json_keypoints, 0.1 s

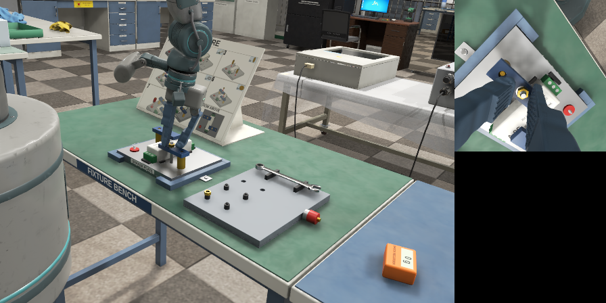R 482 97 78, -10 14 -98, -55 82 18, 21. Base. Camera -78 -648 450, 66 64 -39, 72 -69 7
{"arm": {"points": [494.8, 80.2, 196.0, 493.6, 80.6, 74.3, 471.1, 113.8, 81.4]}, "base": [0.0, 0.0, 0.000]}

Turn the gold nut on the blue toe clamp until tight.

{"arm": {"points": [503.2, 71.8, 196.2, 494.8, 80.7, 75.1, 471.4, 112.3, 85.9]}, "base": [0.0, -0.1, 0.000]}
